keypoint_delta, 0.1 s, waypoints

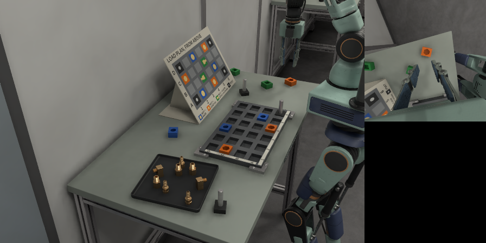R 459 743 1697, 1 100 0, 89 -1 -45, 42. Base. Camera 871, -2 53 85, 100 4 0

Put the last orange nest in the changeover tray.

R502506502491500508510500492 B500500500
